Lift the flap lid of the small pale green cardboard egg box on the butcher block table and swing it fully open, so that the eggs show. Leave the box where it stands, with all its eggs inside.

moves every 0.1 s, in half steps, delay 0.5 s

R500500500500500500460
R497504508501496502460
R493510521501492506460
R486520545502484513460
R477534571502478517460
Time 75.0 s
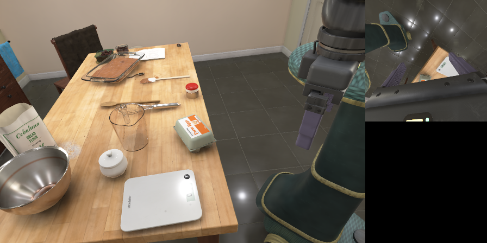C538 R549567323500600500435500424110e589479383

R473542585503474519467
R470542588503474519500
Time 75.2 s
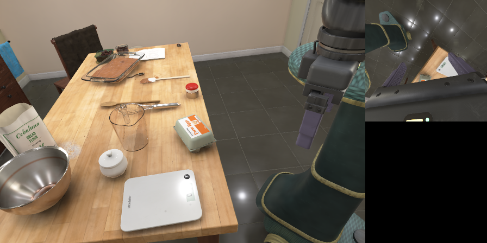C538 R549567323500600500435500424107e589479383

R470544588503474519500
R473544587503474519500
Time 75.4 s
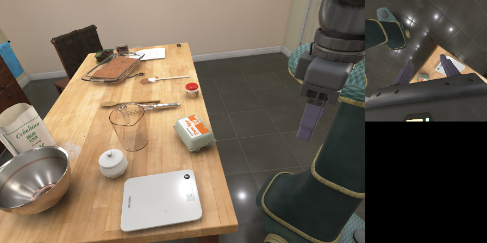C538 R548569326497600501438499421058e589478384

R471544586503474519500
R471546586503474519500
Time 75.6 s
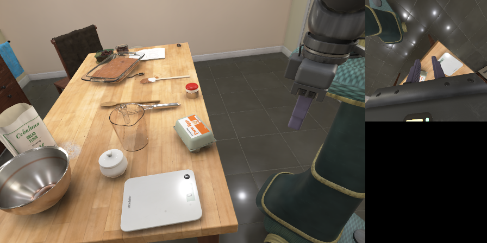C538 R545574335490599501446495416019e590476388

R471546586503474521500
R472544583503474521500
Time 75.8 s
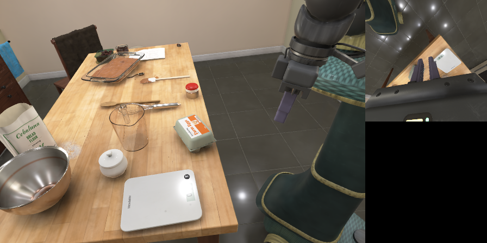C538 R541579345483598500455492411014e591474392

R474544579503474519500
R473544578503476519500
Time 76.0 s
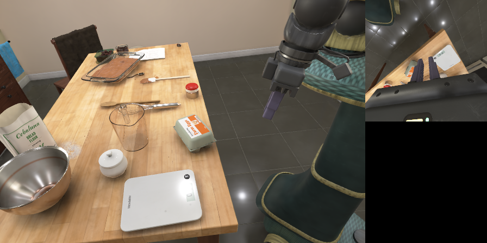C538 R538584354476597499465490407014e591472394

R471544577503476519500e487548428
R470544579503474521500
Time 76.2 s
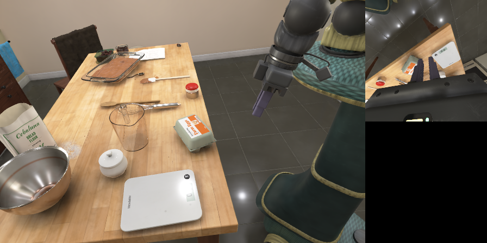C538 R536588361471596498473489404014e591472396

R467544583503474521500
R470546579503474521500
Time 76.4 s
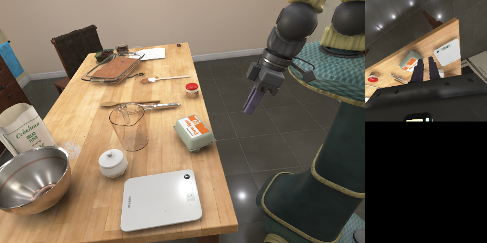C538 R532594373462592495486489402014e591473393

R470550575503474521500e406604464
R470554575503474521500
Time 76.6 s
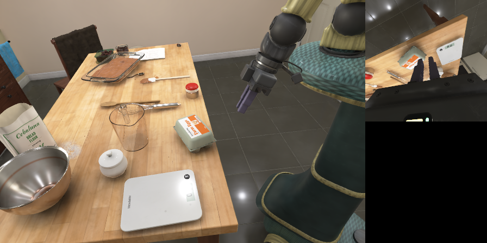C538 R529599381457590492496489401014e592476386

R473556567502474521500
R475554554502474521500
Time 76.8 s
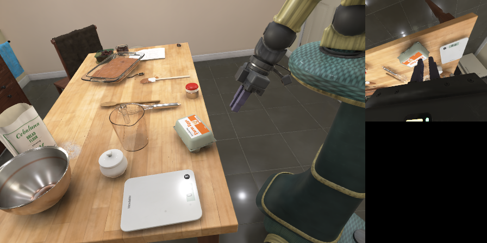C538 R526605390452587488507490401014e588483379

R482544536502478517500e429600515
R492532515501484511500
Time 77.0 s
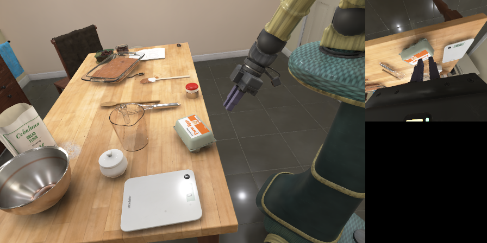C538 R523609396448584485515492401014e579491375

R495518504501492506500
R498508501
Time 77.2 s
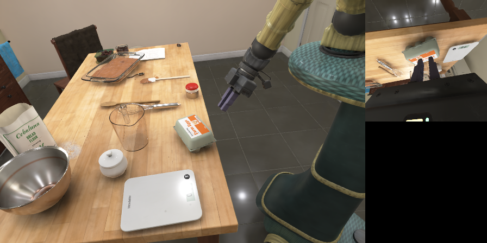C538 R519616407443580480527495404014e568504372

R500502500
hold
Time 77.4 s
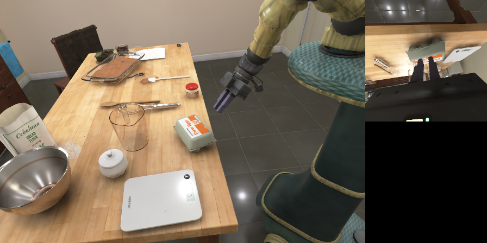C538 R517623412440576475537498407014e557517374

hold
hold
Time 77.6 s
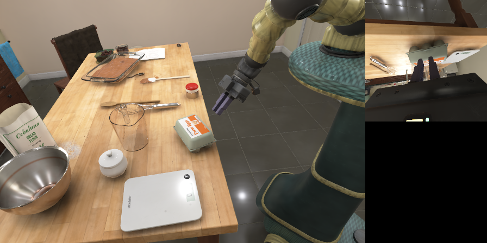C538 R516626413439574472542500409014e552525375

R497522495
R495544489
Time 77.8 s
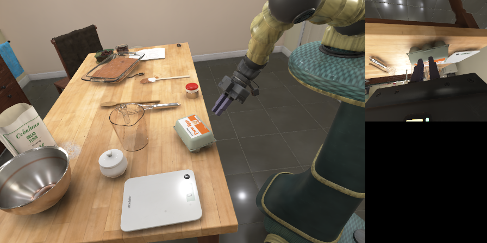C538 R516626413438573472542500409014e551527375

R483560488e490558489
R474562488e491560491
R473548486
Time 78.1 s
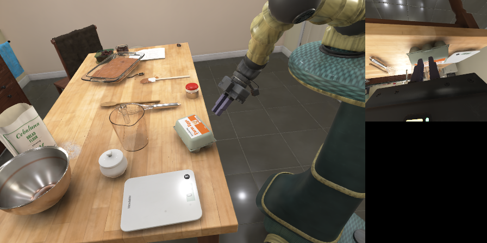C538 R516626413438573472542500409014e551527376

R477524489
R485508492
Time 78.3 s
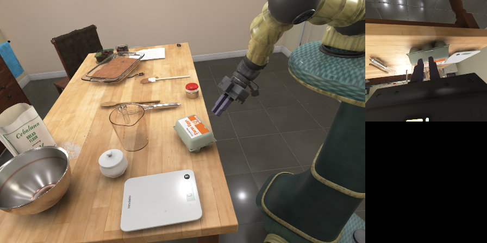C538 R516628413438573472542500409014e550528375

R491500495
R495488498
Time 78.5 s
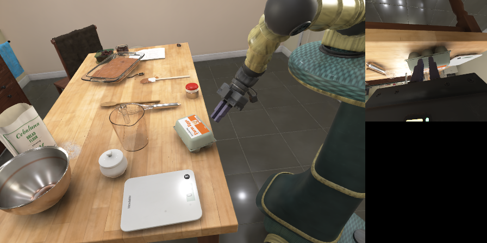C538 R514634412438573472542500409014e549534374

R498478501503500496500
R497466499505500491500
